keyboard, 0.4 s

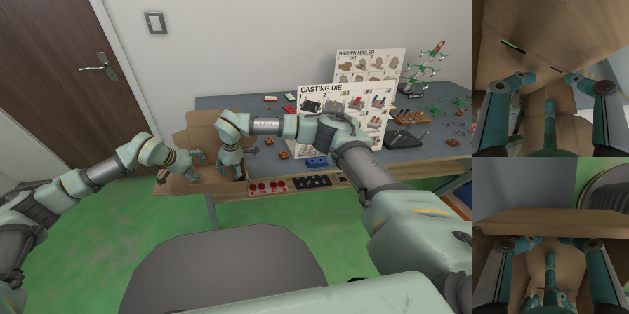R -18 544 411, 0 100 3, -41 2 -91, 32, tips 0 -24 147, 20 12 146, -21 12 147. L -158 527 419, 37 84 40, -92 26 30, 54, tips 0 34 147, 30 -17 147, -30 -18 146. Base. Head -8 48. Camera 562, 0 74 67, 100 0 0

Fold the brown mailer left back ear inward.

R> z9 L> a23 r30 s25 k3 e14 j5
